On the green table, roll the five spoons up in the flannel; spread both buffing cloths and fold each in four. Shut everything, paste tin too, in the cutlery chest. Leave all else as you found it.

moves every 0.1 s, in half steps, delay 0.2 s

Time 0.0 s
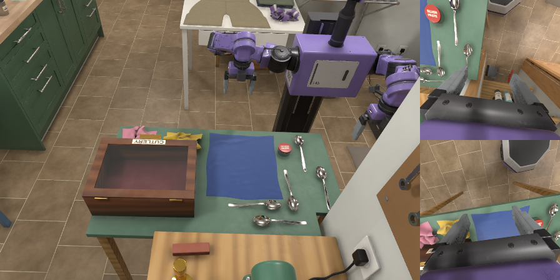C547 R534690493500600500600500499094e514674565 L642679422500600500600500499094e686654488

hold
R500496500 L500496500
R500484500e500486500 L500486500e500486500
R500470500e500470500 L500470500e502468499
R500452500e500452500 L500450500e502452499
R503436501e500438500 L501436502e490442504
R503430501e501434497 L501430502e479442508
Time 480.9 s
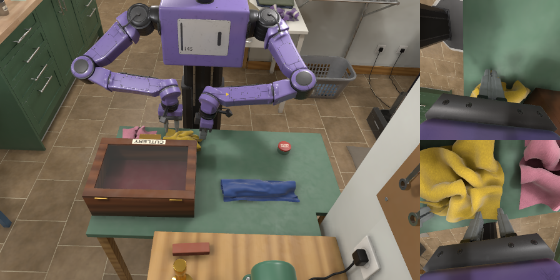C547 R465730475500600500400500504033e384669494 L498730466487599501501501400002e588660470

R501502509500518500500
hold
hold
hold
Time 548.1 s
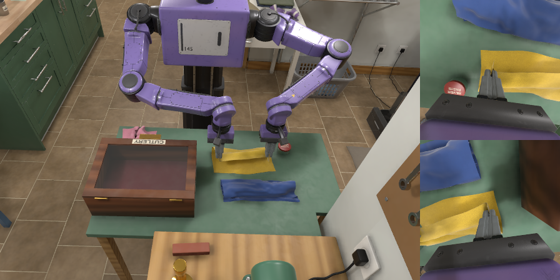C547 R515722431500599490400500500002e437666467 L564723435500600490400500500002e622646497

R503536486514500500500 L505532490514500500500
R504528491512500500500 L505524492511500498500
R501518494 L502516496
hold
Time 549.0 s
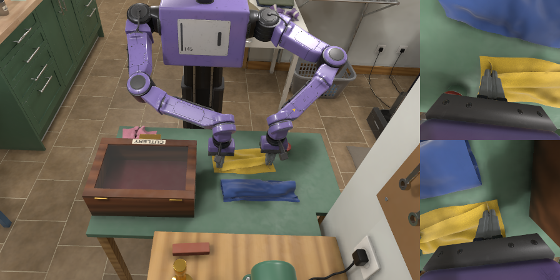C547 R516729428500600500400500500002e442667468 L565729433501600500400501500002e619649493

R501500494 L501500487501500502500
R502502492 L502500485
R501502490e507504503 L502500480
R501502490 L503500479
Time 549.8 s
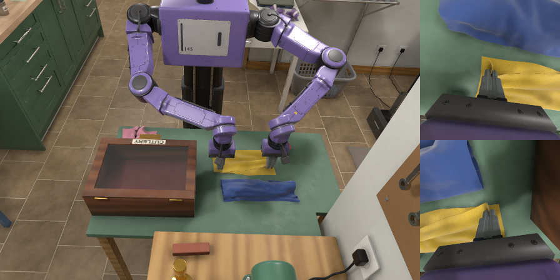C547 R517730426500600500400500500002e444668468 L566730428500600501400500500002e617650490

hold
hold
hold
L500500500
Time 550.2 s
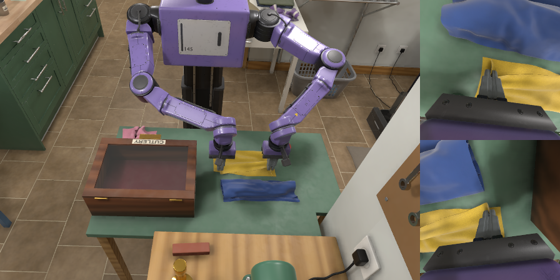C547 R517730425500600500400500500002e445667468 L566730427500600501400500500002e616650489

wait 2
R494502499499500503510 L504502500500500500510
R490502499499498506523 L509504499498500501523
R486502500499498510500 L514506500
R481502500501498513515 L519506500497500499514
R478500500501500516500 L524504501
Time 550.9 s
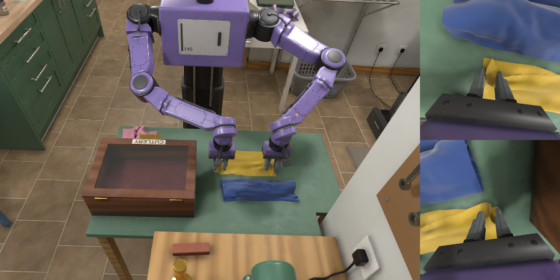C547 R516730425497600500400497499025e445667468 L567730427499600500400499500025e617650490

R474500500501500516500 L528502499
R472498501500500514500 L531502500
R469498500499500510500e488502500 L532500498
R469498500500500507500 L532500501
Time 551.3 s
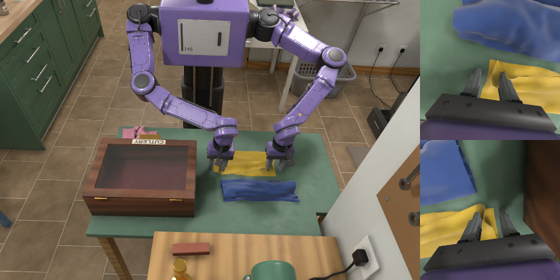C547 R512730425489599500401489499040e446666467 L571731427500600499400500500039e618649492

R472500501500500504500 L529500501
R481498500500500504500 L522498500
R488496500 L514496500
R496490500 L507490500
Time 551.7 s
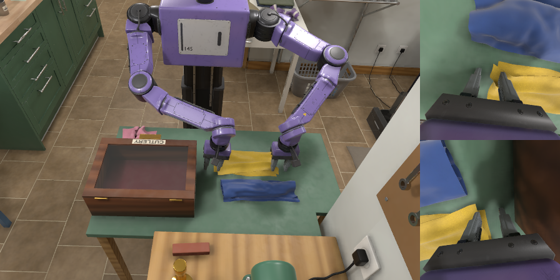C547 R507730425486599500401486499040e443666467 L576731427500600499400500500039e619648494

R498484501 L504484502
R499476503 L502478503
R500470504 L500472504e506498510
R500468504 L500468504
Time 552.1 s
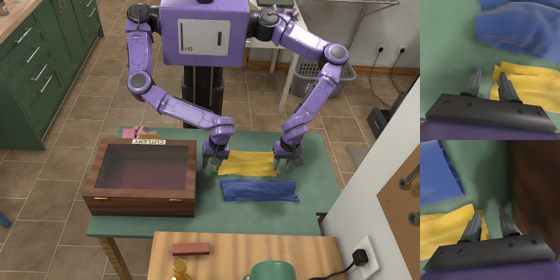C547 R507728425485599500401485499040e442665467 L577729427500600499400500500039e620647494

R503468505 L500468504
R502472503e500492496 L502474503
R502476503e501496497 L499478503
hold
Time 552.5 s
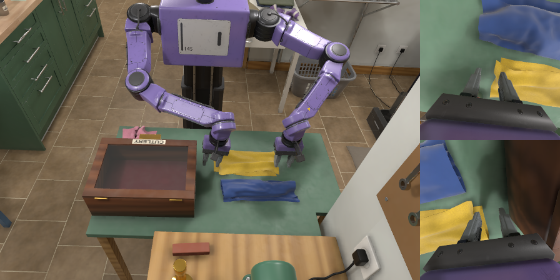C547 R507723426485599500401485499040e442663466 L577724428500600499400500500039e621647496

hold
hold
hold
hold
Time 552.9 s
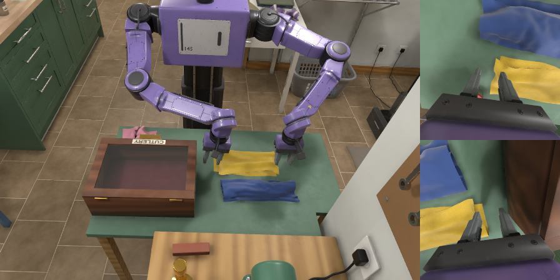C547 R507721426485599500401485499040e442663465 L577722428500600499400500500039e622646496

R501486509500504500500 L494494502
R498472520499508498497 L486486504
R494452532498512497500 L475478506503500501500
R490438544498516494500 L465472508503500501497
R485430550497520492500e448470488 L454470510
